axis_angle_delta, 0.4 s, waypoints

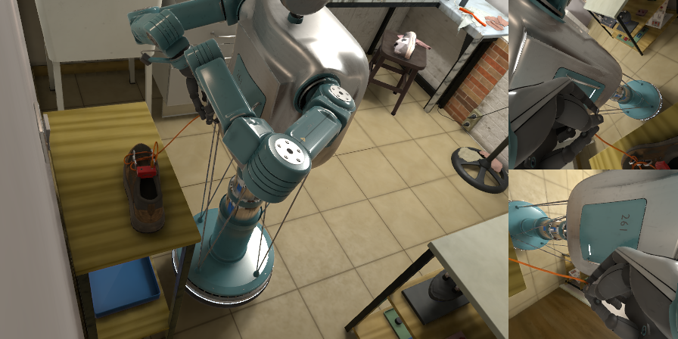R 262 75 327, -2 68 -73, -93 -29 -24, 0, tips 15 37 125, 16 54 126, 7 43 65. L 253 102 328, 20 -21 -96, 98 13 17, 0, tips 16 -38 124, 16 -58 125, 7 -44 67. Base. Camera 604 781 1010, -42 -54 -73, -89 38 23

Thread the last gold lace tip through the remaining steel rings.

right position: 0.0 0.0 0.0; gripper: 0.0; thumb: 0.1 1.3 -0.4; index: 0.2 -1.3 -0.5; middle: 0.0 0.1 -0.2
left position: 0.0 0.0 0.0; rotation: 0.88 0.48 -0.03 0.1; gripper: 0.4; thumb: 0.0 0.5 0.0; index: 0.0 -0.3 0.0; middle: 0.0 0.0 0.2
base: 0.0 0.0 0.0
